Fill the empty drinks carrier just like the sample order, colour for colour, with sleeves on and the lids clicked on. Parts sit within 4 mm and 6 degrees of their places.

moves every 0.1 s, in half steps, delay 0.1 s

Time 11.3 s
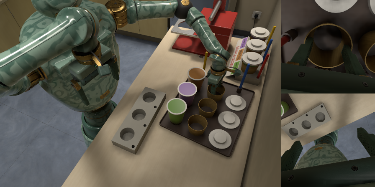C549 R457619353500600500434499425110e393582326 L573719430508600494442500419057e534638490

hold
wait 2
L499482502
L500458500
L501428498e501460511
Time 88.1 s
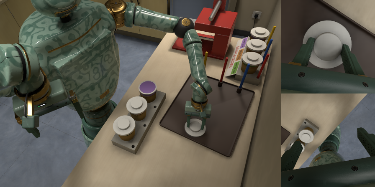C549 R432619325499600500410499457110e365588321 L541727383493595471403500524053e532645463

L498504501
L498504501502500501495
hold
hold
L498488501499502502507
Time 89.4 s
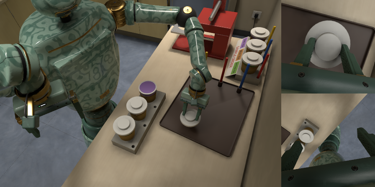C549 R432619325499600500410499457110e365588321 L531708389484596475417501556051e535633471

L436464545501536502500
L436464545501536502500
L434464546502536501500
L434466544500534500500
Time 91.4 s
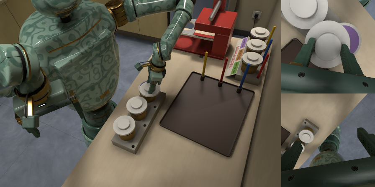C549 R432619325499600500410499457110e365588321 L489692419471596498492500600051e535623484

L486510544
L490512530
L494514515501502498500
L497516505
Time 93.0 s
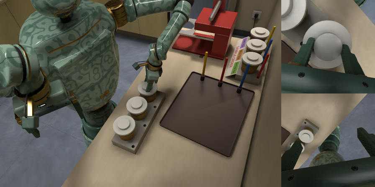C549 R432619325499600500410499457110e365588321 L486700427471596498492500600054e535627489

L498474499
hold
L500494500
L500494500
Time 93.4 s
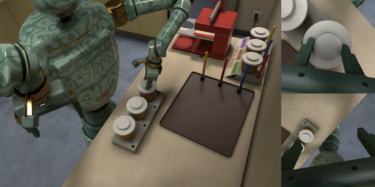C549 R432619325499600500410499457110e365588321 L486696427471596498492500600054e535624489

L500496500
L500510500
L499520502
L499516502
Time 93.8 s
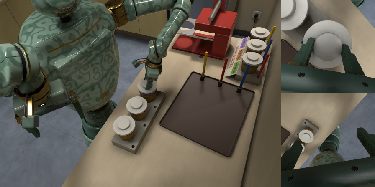C549 R432618325499600500410499457110e365588321 L486696427471596498492500600054e535624489

L498510501500500500514
hold
hold
L500498500
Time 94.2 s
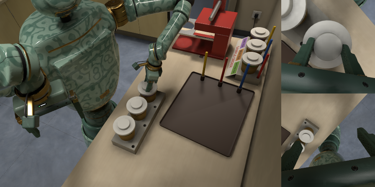C549 R432619325499600500410499457110e365588321 L486699427472596498492500600054e535626488

hold
hold
L499496502500498500500
L500480500500496500500
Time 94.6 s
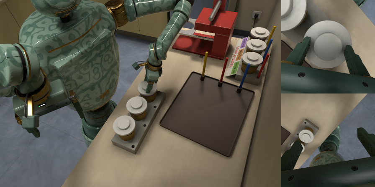C549 R432619325499600500410499457110e365588321 L486699427472596498492500600068e535626489

L506462502501492498500
L527446509503480497500
L549438519503472495474
L575450530504468493500
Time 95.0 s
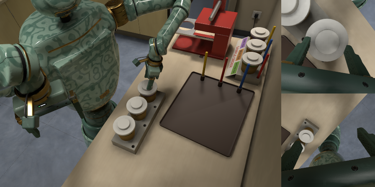C549 R432619325499600500410500457110e365588321 L490690428473596496482499598068e533621497

L591470537504468493500
L601482540506470493500
L603486542506470493500
L603488542504470493500
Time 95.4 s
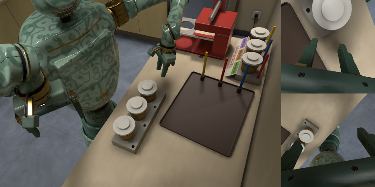C549 R432619325499600500410499457110e365588321 L509683436479597493460498591042e527621513

L604488543504470493500
L603488542506470491500
L605486541506470491500
L604486543505470491500
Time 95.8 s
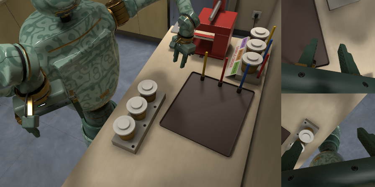C549 R432619325499600500410500457110e365588321 L528681444484598491442498582042e523623519

L601486542504472493500
L599488541504472493500
Re500500500 L595488538504474493500e503488495
L575490530504478493500
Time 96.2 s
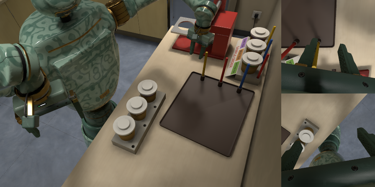C549 R432619325499600500410499457110e365588321 L552677454491599491424499565042e522623522

L550492522503486495500
L525498513503492497500
hold
hold
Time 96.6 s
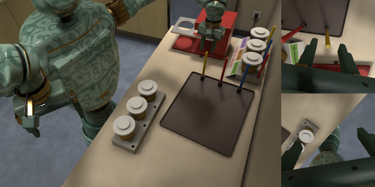C549 R432619325499600500410499457110e365588321 L561676458494599492418500558042e522622521

hold
hold
L502512507
L502526515
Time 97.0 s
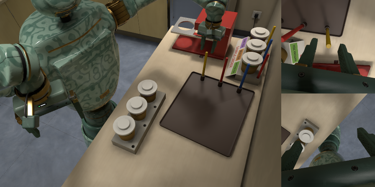C549 R432619325499600500410499457110e365588321 L561677458494599492418500558042e522622521

L501548513
L498562506
L498560501
L498550499
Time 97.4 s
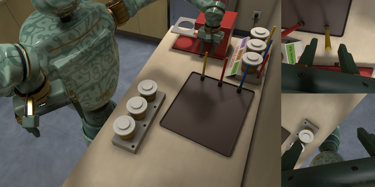C549 R432619325499600500410499457110e365588321 L561688460494600492418500558042e522625521

L500532500
L499518502
hold
hold
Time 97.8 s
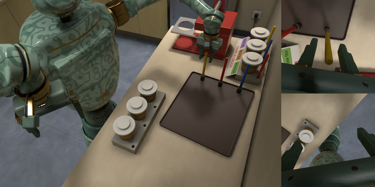C549 R432619325499600500410499457110e365588321 L561694460494600492418500558042e522626521

L500500500500502500468
hold
L498498499500500500500
L498498499500500500497
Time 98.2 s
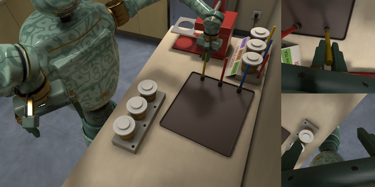C549 R432619325499600500410499457110e365588321 L562694460494600492419500558012e522626521

hold
hold
L499480502
L500458500500498500500
L500438500500496500500
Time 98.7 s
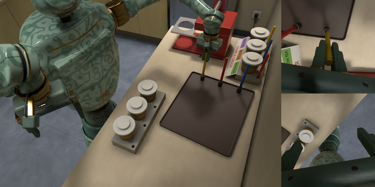C549 R432619325499600500410499457110e365588321 L562691460494600492419500558012e522625521

L497428497500492500500
L476432481500484500500
L452448464500476500500
L431472450500472500500
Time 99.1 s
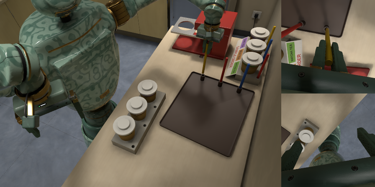C549 R432619325499600500410499457110e365588321 L558677457495599491414500551012e521623522

L420490443500472500500
L415498440500474500500e512488480
L413500437499474502500e514484471
L411500437499474502500e518480463
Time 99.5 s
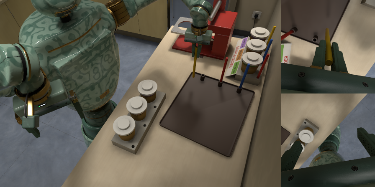C549 R432619325499600500410499457110e365588321 L544675447497600491406501534012e523622520

L411500439499472502500
L413498437498472501500
L413500439498474501500
L411500439498474501500
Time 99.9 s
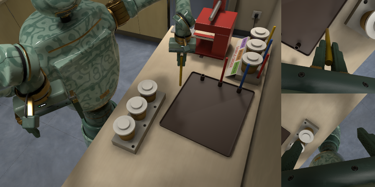C549 R432619325499600500410499457110e365588321 L523675432499600490401500512012e529617506

L411500437499474502500
L411500437499474502500
L413502437498474501500e514484394
L425512447498474501500
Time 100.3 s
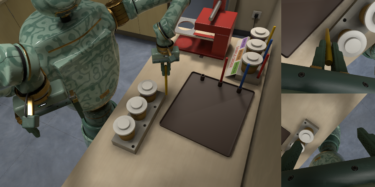C549 R432619325499600500410499457110e365588321 L507675420501600491400500495012e533615491

L439522459499476502500
L465532476499482502500
L488536491499488502500
L498524499
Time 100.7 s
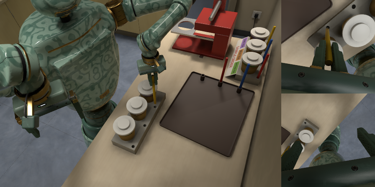C549 R432619325499600500410499457110e365588321 L495679411503600491403500478012e534615474

L499508502498498499500
hold
hold
L498504501
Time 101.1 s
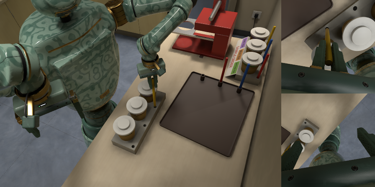C549 R432619325499600500410499457110e365588321 L495682411503599490403500475012e535617474

L497508503499502498500
L497510503
L498508501498500499500
L500508500
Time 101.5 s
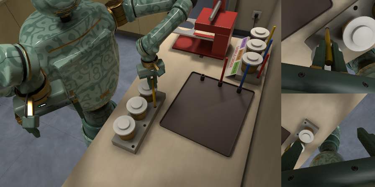C549 R432619325499600500410499457110e365588321 L494684411504599490403501475012e535618473

L500510500
L499512502
L499512502
hold
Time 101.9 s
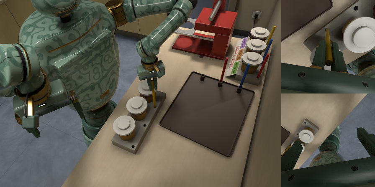C549 R432619325499600500410499457110e365588321 L494686411504599489403501475012e535619473

L500502500
hold
hold
L498514501
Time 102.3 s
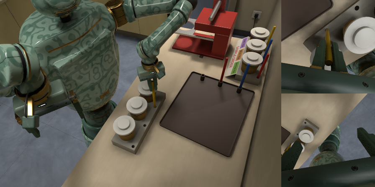C549 R432619325499600500410499457110e365588321 L494687411504599489403501475012e535620473

L498528501
L500530500
L500528500
L498520501
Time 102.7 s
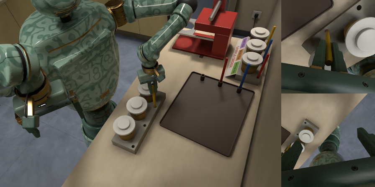C549 R432619325499600500410499457110e365588321 L494694411504599489403501475012e535624472

L498512501500500500503
hold
L500502500500500500515
hold
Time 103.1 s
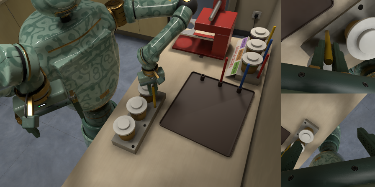C549 R432619325499600500410499457110e365588321 L494695411504599490403501475030e535625472

hold
hold
hold
hold
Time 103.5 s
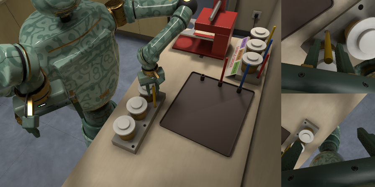C549 R432619325499600500410499457110e365588321 L494695411504599490403501475030e535625472

hold
hold
hold
hold
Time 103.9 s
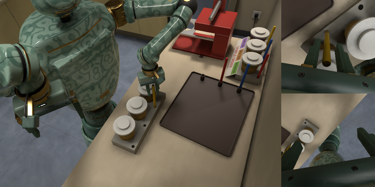C549 R432619325499600500410499457110e365588321 L494695411504599490403501475030e535625472

hold
hold
L500478500
L500454500
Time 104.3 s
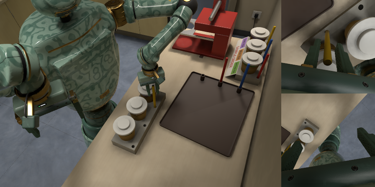C549 R432619325499600500410499457110e365588321 L494695411504599490403501475030e535625472

L502430501498496499500
L510420503498492499512
L540430507499490498500
L575448512497486497500
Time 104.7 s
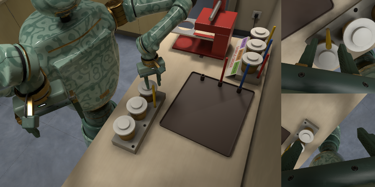C549 R431619325499600500410500457110e365588321 L498678412505599488404501470042e535616478

L599474518496484499500
L608494523496486499500
L610502523497486497500
L612502522497486495500e490504551
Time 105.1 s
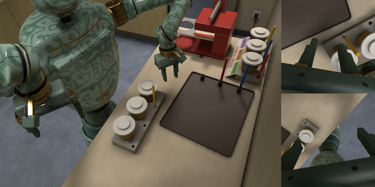C549 R432619325499600500410499457110e365588321 L517675416506599486408500461042e534616490

L612502522497486495500
L612502522497486497500
L614504523497486497500
L612504522497486495500
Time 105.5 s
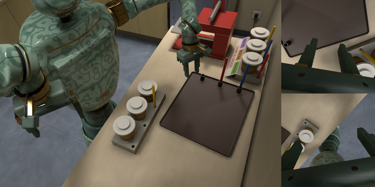C549 R432619325499600500410500457110e365588321 L541675421509598484412500452042e531618500

L610504521497486495500
L612502522497486497500
L614502523497486497500
L614504523497486495500
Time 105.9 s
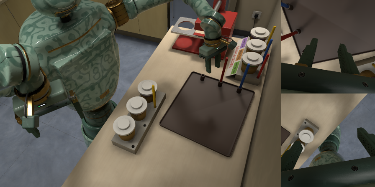C549 R432619325499600500410500457110e365588321 L568675426513598482419500442042e531620501

L612504522497486495500
L612502522497486495500
L608502521497486495500
L601504519497488497500
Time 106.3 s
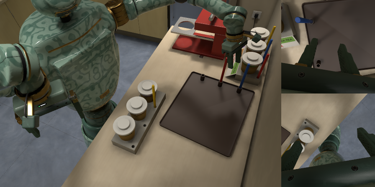C549 R432619325499600500410499457110e365588321 L592676432516597481425500434042e533621494

L579504513499490498500
L554502508499494496500
L528500503
L508500500501498498500
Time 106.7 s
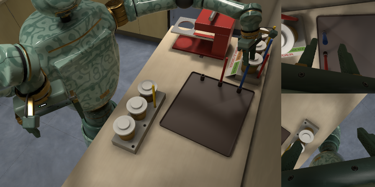C549 R432619325499600500410499457110e365588321 L604676434518596480428499430042e535622486

L500500500
hold
hold
hold
L502514501
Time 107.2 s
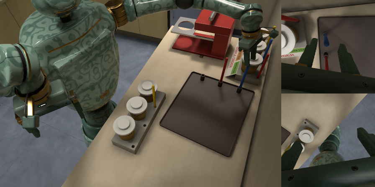C549 R432619325499600500410499457110e365588321 L604676434519596481429500430042e535622485

L504532501
L502550501
L499562502
L498558501
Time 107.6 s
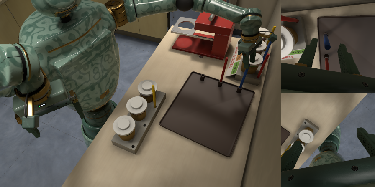C549 R432619325499600500410499457110e365588321 L605685434518596481429500430042e535627484

L498546501
L498530499
L500514500
L499506502
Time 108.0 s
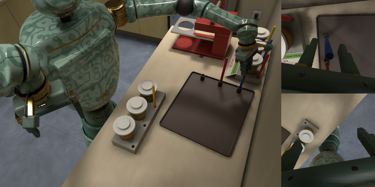C549 R432619325499600500410499457110e365588321 L605693434519596481429500430042e535631484

hold
hold
L500498500500500500468
hold
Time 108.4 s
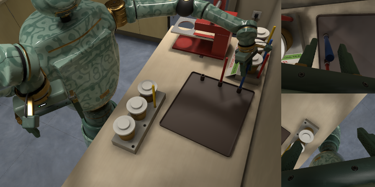C549 R432619325499600500410499457110e365588321 L605694434519596481429500430042e535631484

L498498499
hold
hold
L500498500500500500497
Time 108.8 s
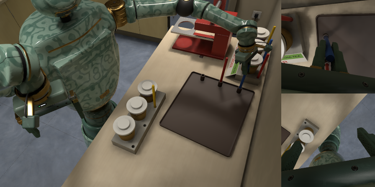C549 R432619325499600500410499457110e365588321 L605694434519596481429500430011e535631484

L500498500500500500506
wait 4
L499480502
L499458502
L498436499500502500500e498464506
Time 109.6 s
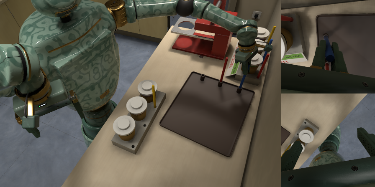C549 R432619325499600500410499457110e365588321 L605691434519596481429500430011e535629485

L495424497500504500500e499456504
L470432488500508500500
L440450476500510500500
L417472469500510500500
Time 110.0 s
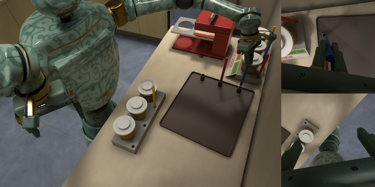C549 R432619325499600500410499457110e365588321 L602678433518596480427500432011e535622487

L404488464499512502500
L399498460499512502500
L399500460499510502500
L397500460499512502500
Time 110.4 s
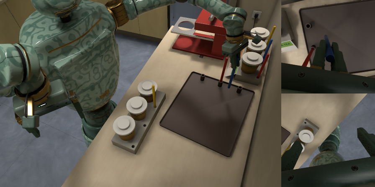C549 R432619325499600500410499457110e365588321 L581675424517596479421501439011e533619497

L397498460499512502500
L397498460499512502500
L397498460499512502500
L397498458499510502500
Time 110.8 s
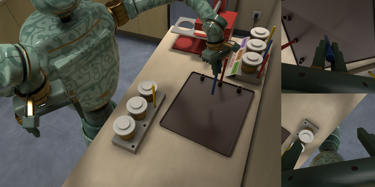C549 R432619325499600500410499457110e365588321 L562675416515596478416501445011e532619497

L397498458499510502500
L397500460499512502500e506490464
L397500460499512502500e505486458
L397498460499512502500
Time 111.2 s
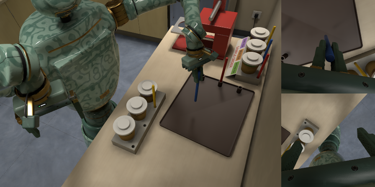C549 R432619325499600500410499457110e365588321 L540675407513596477412501452011e534618492

L397498460499512502500
L398498462499510502500
L399498460499510502500
L397498460499512502500
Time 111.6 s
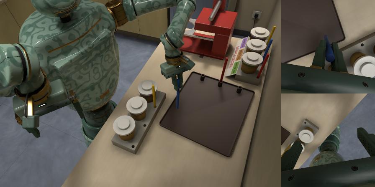C549 R432619325499600500410499457110e365588321 L516674398511596476408500460011e534615475

L398498462500512500500
L400498463498512499500
L400500463498512501500
L414510466499510502500
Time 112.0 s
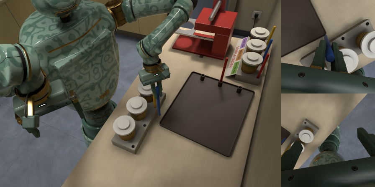C549 R432619325499600500410499457110e365588321 L497674390510596475406501467011e533614462

L429520472499510502500
L459532485499508502500
L486534496
L499522502500502500500
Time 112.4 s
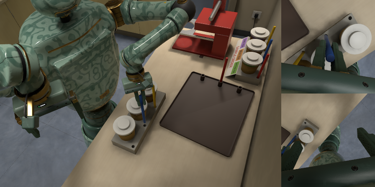C549 R431619325499600500410499457110e365588321 L482680384507596475403500474011e529618447

L501508502
hold
hold
L499502502
